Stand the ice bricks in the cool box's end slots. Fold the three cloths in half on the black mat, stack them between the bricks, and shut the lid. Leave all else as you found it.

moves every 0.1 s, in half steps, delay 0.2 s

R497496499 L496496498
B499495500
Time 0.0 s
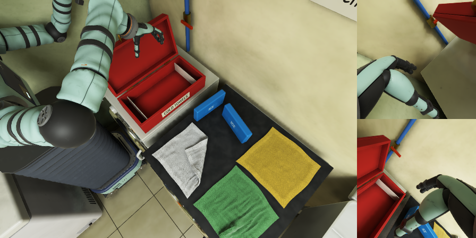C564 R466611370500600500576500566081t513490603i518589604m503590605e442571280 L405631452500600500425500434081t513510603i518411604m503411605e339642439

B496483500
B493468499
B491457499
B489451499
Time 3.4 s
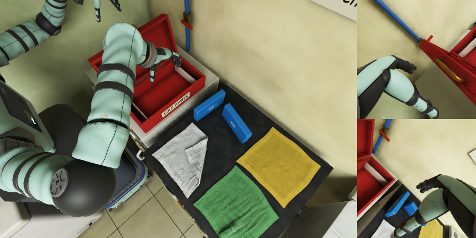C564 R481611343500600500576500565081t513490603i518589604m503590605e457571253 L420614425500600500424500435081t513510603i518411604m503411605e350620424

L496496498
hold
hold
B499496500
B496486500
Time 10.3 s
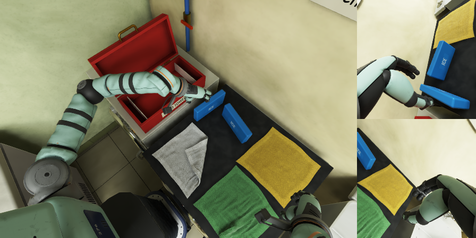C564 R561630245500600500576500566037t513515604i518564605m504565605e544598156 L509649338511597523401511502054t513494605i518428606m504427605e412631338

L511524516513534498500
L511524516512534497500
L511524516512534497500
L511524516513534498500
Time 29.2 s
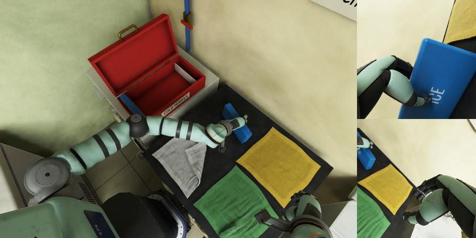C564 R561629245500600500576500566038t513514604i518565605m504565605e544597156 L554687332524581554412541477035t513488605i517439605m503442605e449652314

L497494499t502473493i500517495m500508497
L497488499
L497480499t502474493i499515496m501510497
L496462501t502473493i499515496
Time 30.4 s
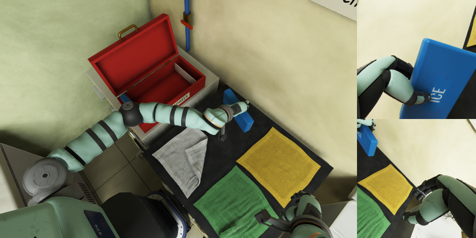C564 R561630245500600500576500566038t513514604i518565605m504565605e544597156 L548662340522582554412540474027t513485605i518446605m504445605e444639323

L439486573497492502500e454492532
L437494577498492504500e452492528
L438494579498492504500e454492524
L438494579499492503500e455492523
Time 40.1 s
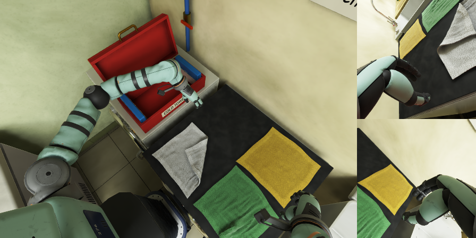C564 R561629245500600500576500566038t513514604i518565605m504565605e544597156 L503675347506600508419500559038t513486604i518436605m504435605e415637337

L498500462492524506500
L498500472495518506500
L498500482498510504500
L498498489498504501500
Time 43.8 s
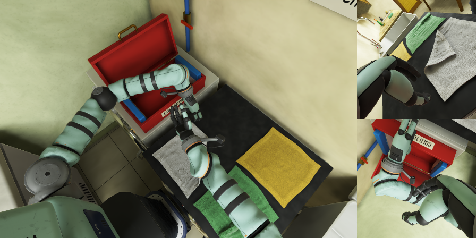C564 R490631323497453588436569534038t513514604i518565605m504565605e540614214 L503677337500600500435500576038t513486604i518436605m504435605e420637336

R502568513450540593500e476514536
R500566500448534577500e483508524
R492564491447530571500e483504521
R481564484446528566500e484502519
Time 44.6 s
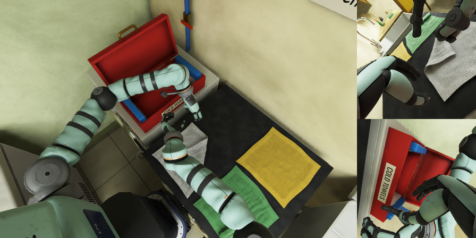C564 R485664322545559567417501555038t513514604i518565605m504565605e531619227 L503677337500600500435500576038t513486604i518436605m504435605e420637336

R450534455454518546500e486502515
R448526456458516541500e487502513
R451518456459514535500e490498510
R455512458462512533500e490502510
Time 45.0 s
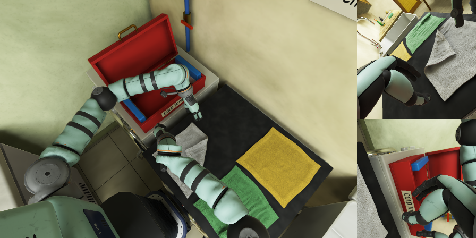C564 R474674312526590535427495568038t513514604i518565605m504565605e529619229 L503677337500600500435500576038t513486604i518436605m504435605e420637336

R458506463468510527500
R463504467473508524500
R469500473479506519500
R477498477485504513500
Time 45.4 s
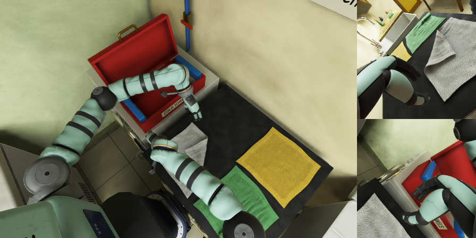C564 R464677304507599509434498575038t513514604i518565605m504565605e527619231 L503677337500600500435500576038t513486604i518436605m504435605e420637336

R484496484488502508500
R492496491493500505500
hold
hold
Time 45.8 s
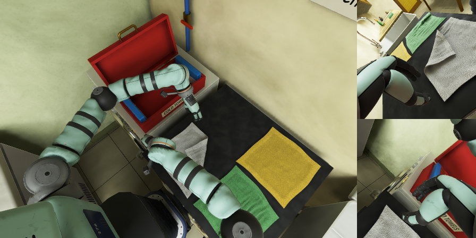C564 R460677301500600500435500576038t513514604i518565605m504565605e526619232 L503677337500600500435500576038t513486604i518436605m504435605e420637336

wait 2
R502498496
hold
R501496494
hold
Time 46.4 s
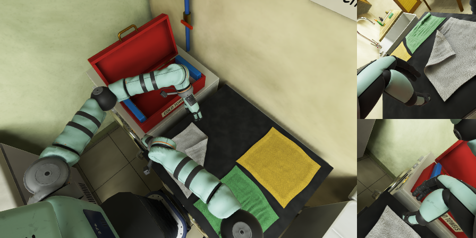C564 R460677301500600500435500576038t513514604i518565605m504565605e526619232 L503677337500600500435500576038t513486604i518436605m504435605e420637336

hold
R499508498 L498508497
R499522498500502500500 L497522495499502498500
R500540500 L498538494
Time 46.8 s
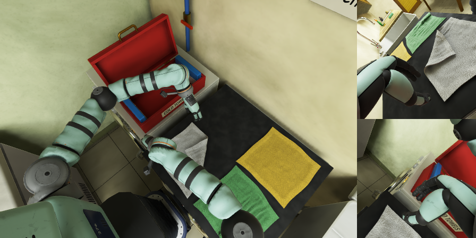C564 R460677300500600500435500576038t513514604i518565605m504565605e526620232 L503678337500600500435500576038t513486604i518436605m504435605e420637335

R498554501500504500500 L497554492498502497500
R498566501 L495568493495504496500
R498572501502504499500 L495572493496504498500
R497566499 L497564492498502497500
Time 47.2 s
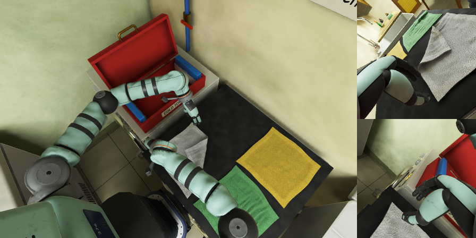C564 R460689301500600499437501577038t513514604i518565605m504565605e525627233 L502690336502600497437503578038t513486604i518436605m504435605e420645334

R497552499 L497552492
R498536497501502502500 L497538495500502500500
R499522496 L497522495500502500500
R501512497 L498512497
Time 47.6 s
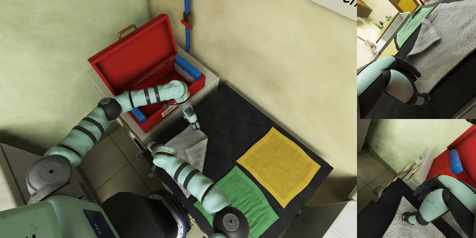C564 R460702302500600500438500579038t513514604i518565605m504565605e523636233 L502703335503600495438505579038t513486604i518436605m504435605e421652332

R499506498 L501506497
hold
Lm499500500
R502502499 Li500499500
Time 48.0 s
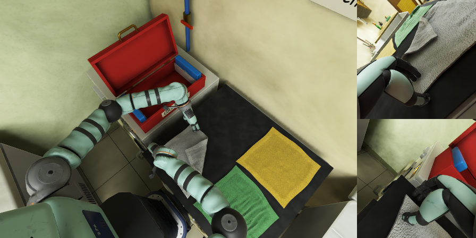C564 R460704302500600500438500579038t512514604i518565605m504565605e523638233 L502704335503600496438505579038t513486604i518436605m504435605e421652331

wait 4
Rt501500501
hold
hold
Li500498500
hold
Rt501500500 Lt501500501m500500501
hold
hold
Lt502501500
hold
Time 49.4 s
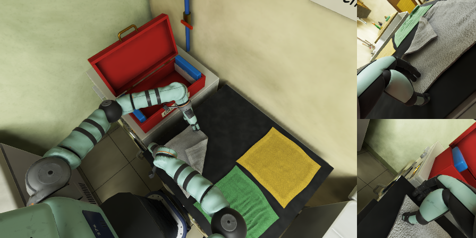C564 R460704302500600500438500579038t512514605i518565605m504565605e523637233 L502704335503600496439505579038t512486605i518435605m503436606e421652331

hold
Lm500499500
Rt501504500i500496500m500496500 Lt501496500i500503500m500505500
Rt500505500i500495500m500495500 Lt501495500i500505500
Ri500495500m500495500
Rt500505500i500495500m500495500 Li500505500m500501499
Rt500506500i500495500m500495500 Lt500495500i500505500
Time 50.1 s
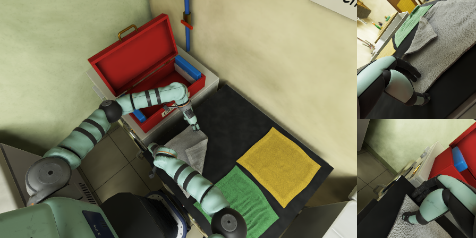C564 R460704301500600500438500579033t512515605i518560605m504560605e523637233 L502704335503600496439505579035t512485605i518438605m503437606e421652331

Ri500495500m500495500 Lt500495500i500506500
Rt500502500i500494500m500495500 L497506499t501494500i500506500
Ri500494500m500495500 Lt501493499i500507499
Ri500494500m500495500 Li500502499
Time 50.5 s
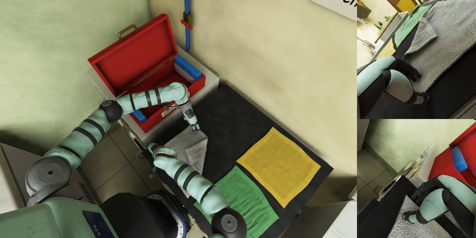C564 R460703301500600500439500579026t512515605i518554606m504554605e523637233 L502704335503600496439505579033t512484605i518439606m503437605e421652331

Ri500494500m500495500 Li500502499
Ri500494500m500495500 Lt501495500
Ri500494500m500495500 Li500501500
Ri500493499m500495500 Lm500500501
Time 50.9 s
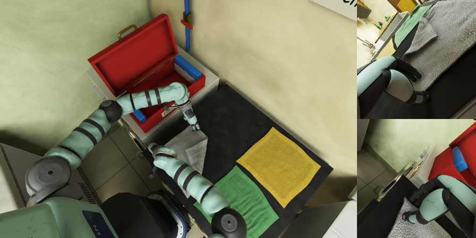C564 R460703302500600500439500579020t512515605i518547606m504548605e523637233 L502704335503600496438505579031t512481604i518439606m503437605e421652331

Ri500493498m500495499 Lt501494500
Ri500494498m500494499
Rm500495500 Lt501494500
Rm500496500 Lt501493499
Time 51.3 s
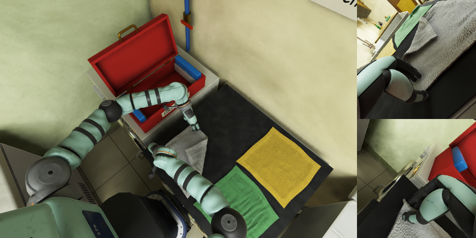C564 R460703302500600500439500579014t512515605i518540605m504542605e523637233 L502704335503600496438505579030t512480605i518438606m503436606e421652331

Rt501511499m500500499 Lt501492499
Rt501517497i499496498m500498498
Rt502522495i499492497m500497498
Lt501493499
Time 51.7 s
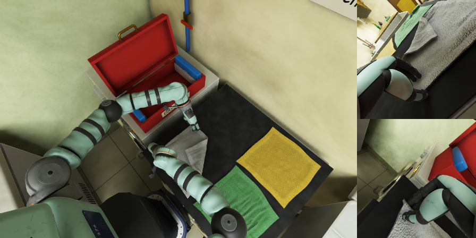C564 R460703301500600500439500579010t512516605i518538604m504539604e523637233 L502704335503600496438505579027t512477605i518438606m503436606e421652331

hold
Rt502517496i498494497m500497499
Lt501496500
Lt501496500
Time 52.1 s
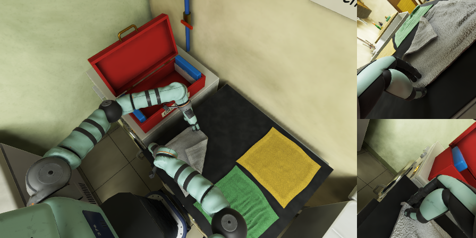C564 R460704302500600500439500579002t512522604i519536603m503537603e523638233 L502704335504600496439506579021t512472604i518439606m504437605e421652331

Rt501517495m501497499 Lm500499500
Lt500495500
hold
Lt501494500
Lt501492499
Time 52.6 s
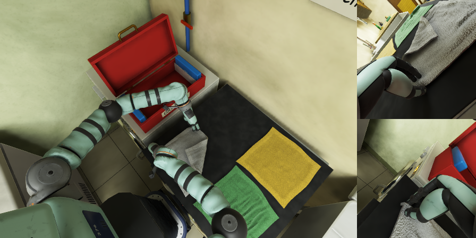C564 R460704302500600500439500579001t512522604i520536603m504536604e523638233 L502704335504600496438506579020t512470605i518439606m503436605e421652331

Rt502517496 Lt501491499
Lt501491498i500503499m500501500
Lt501489496i500507498m500503499
R499504498t502518495 Lt502483494i500512498m500506499
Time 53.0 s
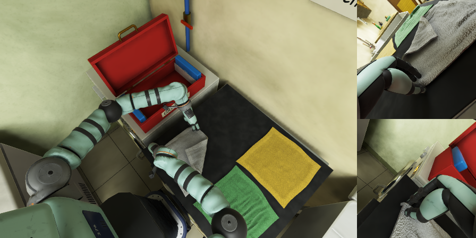C564 R460704302500600500438500579001t512522605i520536603m504536604e523638233 L502704335503600496438505579018t512468606i518438606m503436605e421652331

R499502498504500502500 L499504498502500503500t502484494i500513498m500506499
R501500497511500509500 L497500499512500511500t501490496
R501498497517500515500 L497498499521500517500
R502498496521500517500 L499498498525500519500
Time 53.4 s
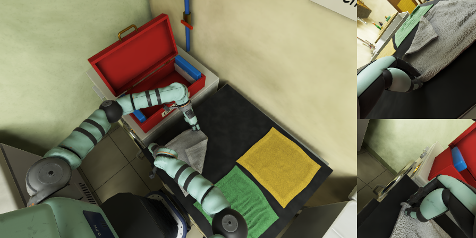C564 R460703301499600502439498579001t513523605i520536603m504537604e524639231 L502704334502600497438503579003t513456603i518441605m503439605e422651331

R501496497520500515500 L497496499524500517500
R499492498 L496492501
R499482498501498502500 L496484501506500501500
R498464497495498496500 L499464498499500496500
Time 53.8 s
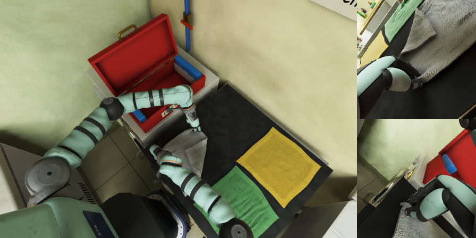C564 R461702301488598515440481577000t513524605i520536603m504537604e528646226 L502703334490599513439484578003t513456603i518442606m503440604e424647332

R500446493490500492500 L502446492496500491500
R505436489489500491500 L504436488493500490500
R507438488489500491500 L505438489492500491500
R506452491491500494500 L506452491493500493500e501480504
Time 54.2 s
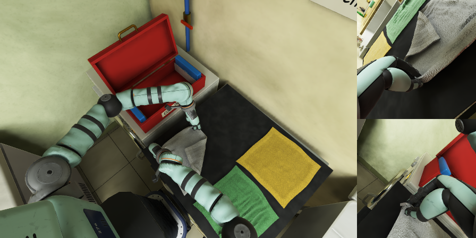C564 R461694301492599510439487578000t513524605i520536603m504537605e529634228 L502695334495599511438488578002t513457603i518443606m503441604e421644334

R501468494495500496500 L504468495494500495500
R499484496 L502482496
R501494497499500498500
hold
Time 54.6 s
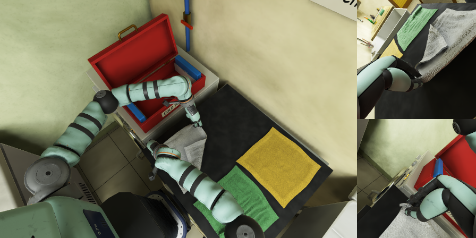C564 R462685299496600505438494578000t513524605i520536603m504537605e529626229 L504686333500600506438495578002t513456603i518443606m503441605e421641335

hold
hold
L498498497
L499498496
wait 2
R503488491 L504488492
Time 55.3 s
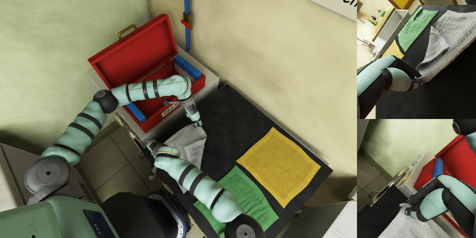C564 R462685299497600504438495578000t513524605i520536603m504537605e529626229 L504686332500600506438495578002t513456603i518443606m503441605e421641335

R511476485 L510476486
R522460475499498498500 L519460478499498498500
R528446466 L527446469
R536434461497496499500 L533432463497496499500
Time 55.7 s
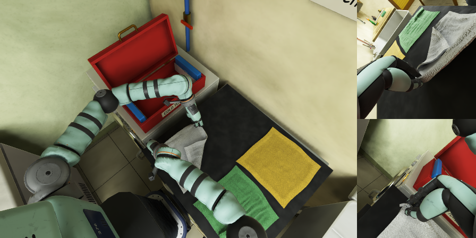C564 R464682298497600504438495578000t513524605i520536603m504537605e532622226 L505683331500600506438495578002t513456603i518443606m503441605e422639335

R543424456496496498500 L538422460496496498500
R543420453496496498500 L539418458498496497500
R545420452496496498500 L538420457498496497500
R547424451496496498500 L540424456
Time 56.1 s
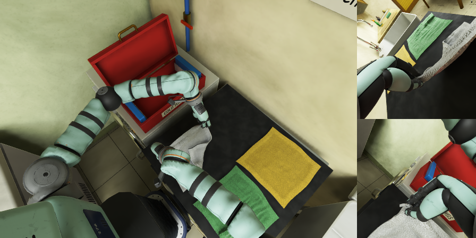C564 R473667289498600503436497577000t513524605i520536603m504537605e538611216 L513668323501600504436498577002t513456603i518443606m503441605e429631333

R547428448 L543428453499498498500
R551434443497496499500 L547436448499496498500
R554444441 L549446444499496498500
R552462445 L546462447
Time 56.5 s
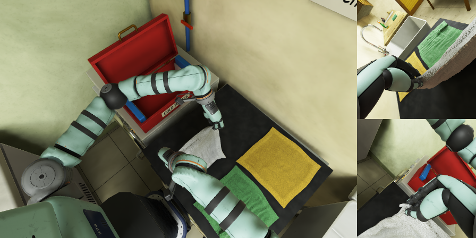C564 R483652279499600501434499575000t513524605i520536603m504537605e544604201 L523652314502600503434499575002t513456603i518443606m503441605e439622328

R543482453499498498500e514496439 L538480457499498498500
R522504475 L517504479
R498522501497498499500 L495524503
R473534531 L471534532e476516521
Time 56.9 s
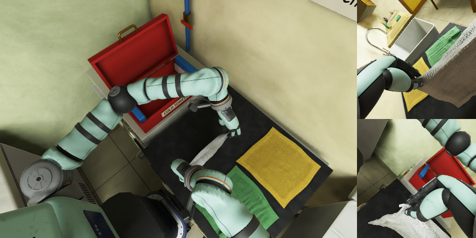C564 R493645268500600501433499574000t513524605i520536603m504537605e547602189 L532646303502600502433500574002t513456603i518443606m503441605e447620322

R451536553 L453534552e457520532
R439526566 L439526566
R432516571 L432516571
R432512571 L432512571501500502500
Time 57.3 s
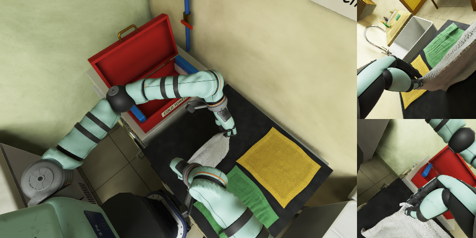C564 R487653275500600500432500574000t513524605i520536603m504537605e544605202 L526653311503600502432500574002t513456603i518443606m503441605e437624329

R435514568504500502500 L435514568
R441524562507500503500 L443522561503500505500
R446534556509500506500 L448534555507500507500
R453544549511500509500 L455546548511498509500
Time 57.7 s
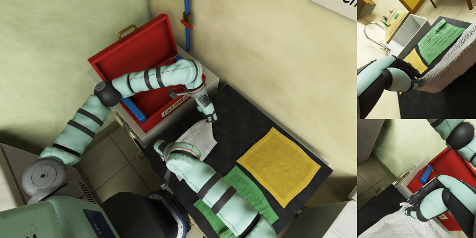C564 R473657291499600500432499573000t513524605i520536603m504537605e535608220 L511657327502600503432500574002t513456603i518443606m503441605e425627335

R462554543513502513500e481554532 L462554540512498511500
R464560539516502513500 L466558535513500513500
R464560537516500513500 L466558535515500514500
R468554531515500511500 L468554531513500513500
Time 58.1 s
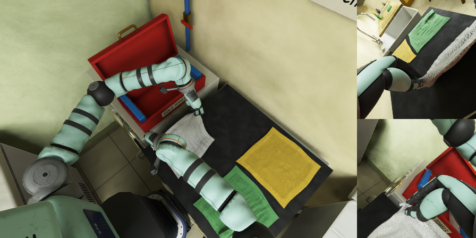C564 R463668303492599507433489573000t513524605i520536603m504537605e530619228 L502669338495599510432489573002t513457603i518443606m503441605e419631336

R472546526512500511500 L473544528512500511500
R481532518510500508500 L481530518510500508500
R488520511508502504500 L487518509506500505500
L494506502
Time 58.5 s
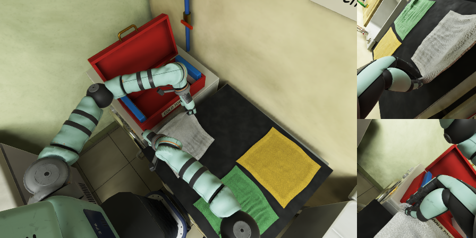C564 R457680310484597516434477571000t513525604i520537604m504538605e526631232 L495680346486597519434477571002t513457603i518443606m503441604e417634337

R498500497501500502500
R499498496501500502500
hold
R499496498
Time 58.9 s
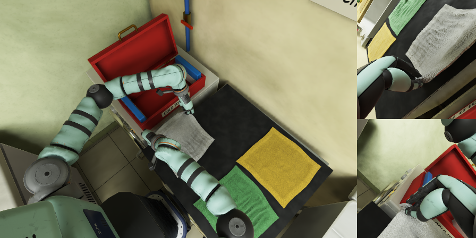C564 R455682311482597519435474571000t513525604i520537604m504538605e525633232 L494682347485597521434474571002t513457603i518443606m503441604e417634337

R501496497
R506496491 L506496491
R515496483501500502500 L515496480503498501500
R527494469505498504500 L528494466505498504500
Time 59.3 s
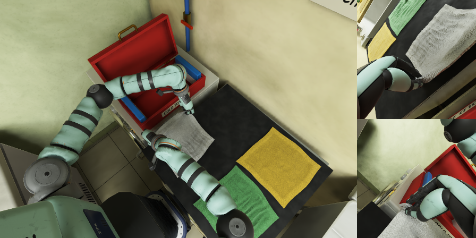C564 R456682311482597519435474571000t513525604i520537604m504538605e526633231 L495682347485597521434474571002t513457603i518443606m503441604e418634337

R540494456509498506500 L540492456507498507500
R549498444512500511500 L551496443512498511500e561484480
R556502440515500514500 L556500437517500515500
R555512438517498518500 L555510436517500515500
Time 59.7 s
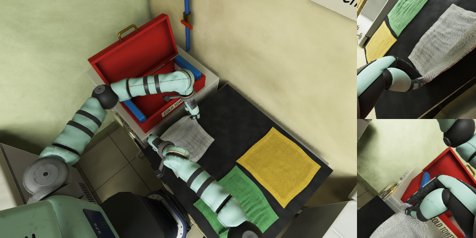C564 R464681303477594525436466569000t513525604i520537604m504538605e535637221 L503682338479594526435467568002t513457603i518443606m503441604e427632334

R550522442517498518500 L551520441517498515500t501490496
R543534449513500513500 L544532448513498513500
R537540455510500510500 L539538454511498509500
R530542462507498507500 L532542459507500507500m500502500
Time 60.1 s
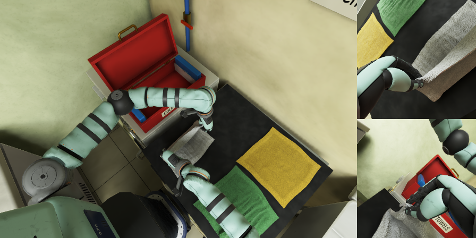C564 R476686291467587536440451564000t513525604i521537604m504538605e543647201 L514686326468587537439451562002t513457603i518444606m503441604e443632325

R526542467 L527540465504500502500
R519536475 L521534474
R516530481500500500500 L515528480
R511520488 L510520486
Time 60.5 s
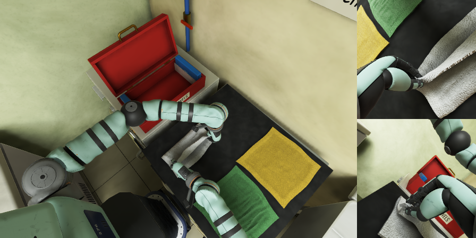C564 R482695284463585539442447561000t513525604i521537604m504538605e542660189 L521696319465585540440447560002t513457603i518444606m503442605e451636317

R504512492 L505512489500500500500
R501504494
hold
R497496499
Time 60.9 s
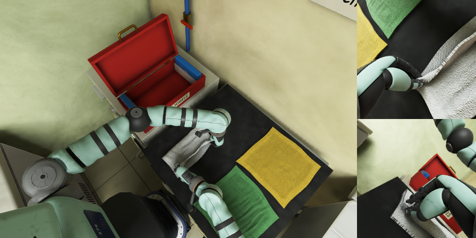C564 R484699282463585539442447561000t513525604i521537604m504538605e541664186 L523699316465585540440447560002t513457603i518444606m503442605e454638314

hold
L497498499
hold
R496496501
R494496502
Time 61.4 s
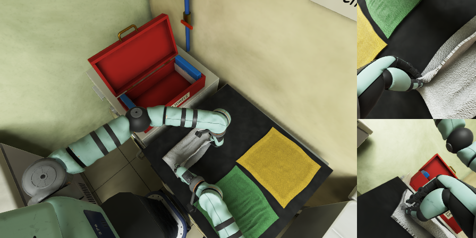C564 R484699282463585539442447562000t513525604i521537604m504538605e541664186 L523699316465585540440447560002t513457603i518444606m503442605e454638314

hold
R497498499
hold
hold
Rt501513496i496496498m500498498 Lt501493497i499508497
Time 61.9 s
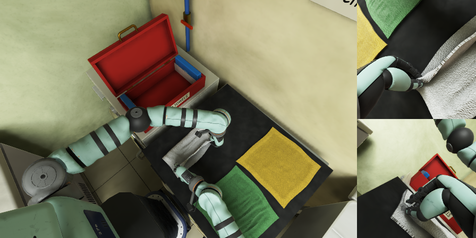C564 R484699283463585539442447562000t512525604i520537604m503538605e541663186 L523699316465585540440447560002t513457603i518444606m503442605e454638314

Rt501504499i498506502m500509501 Lt500507501i499502499m500498500
Rt500493500i499519502m500519501 Lt500520502i499495500m500495501
Rt501489500i500521501m500522501 Lt501523501i500493500m500495501
Rt500488500i499519500m500515499 Lt500523500i500492500
Rt500493500i499512499m500509499 Lt500513499i500496500m500498500
hold
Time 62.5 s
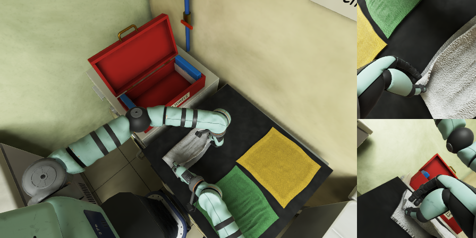C564 R484699283463585539442447562025t513519604i519555606m503557606e541664186 L523699316465585540440447560025t513475605i518439605m503438605e454638314

Lt500502500
hold
hold
R499496498t500501500 L499494498
R501492497499500498500 L499492496499500498500
